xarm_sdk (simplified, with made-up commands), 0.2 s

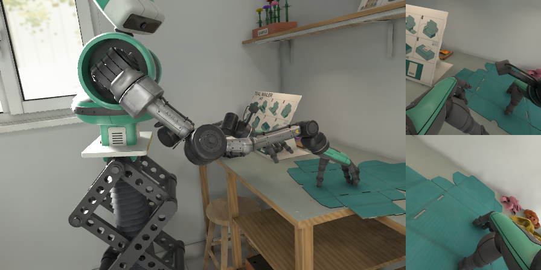R 658 -142 17, 1 4 -100, 100 -2 1, 88, tips 17 -2 125, 21 99 126, 4 103 125, -12 101 122, -27 97 106. L 529 -36 90, 49 -51 -71, -72 -69 0, 72, tips 15 12 123, 15 -106 124, 6 -44 75, -10 -40 66, -21 -39 60. Base. Camera 179 -1002 422, 7 97 -23, 99 -9 -9
right.set_servo_cartesian([657.6, -142.0, 16.7, 179.5, -2.3, 88.7])
right.set_gripper_position(780)
right.move_thumb(16.6, -2.2, 125.4)
right.move_index(20.8, 98.9, 126.4)
right.move_middle(4.4, 102.9, 124.7)
right.move_ring(-12.4, 100.9, 121.6)
right.move_little(-27.4, 97.3, 105.9)
left.set_servo_cartesian([528.6, -36.0, 90.1, 179.8, -45.1, -45.8])
left.set_gripper_position(638)
left.move_thumb(15.1, 12.3, 123.0)
left.move_index(15.3, -105.6, 123.7)
left.move_middle(5.9, -43.9, 74.5)
left.move_ring(-9.7, -39.7, 66.2)
left.move_little(-21.3, -39.0, 59.6)
base.move(0.0, 0.0, 0.0)

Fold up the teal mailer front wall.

right.set_servo_cartesian([626.5, -149.3, 10.8, 180.4, -2.2, 97.1])
right.set_gripper_position(709)
right.move_thumb(15.6, 2.8, 126.4)
right.move_index(20.8, 97.5, 126.9)
right.move_middle(4.4, 98.0, 125.7)
right.move_ring(-12.5, 101.3, 121.7)
right.move_little(-28.1, 100.2, 104.7)
left.set_servo_cartesian([528.6, -36.5, 90.4, 179.8, -45.1, -45.9])
left.set_gripper_position(634)
left.move_thumb(15.1, 12.0, 123.1)
left.move_index(15.6, -105.7, 124.2)
left.move_middle(6.3, -43.6, 75.1)
left.move_ring(-9.7, -39.8, 66.2)
left.move_little(-20.8, -39.1, 60.0)
base.move(-0.2, -0.1, 0.0)
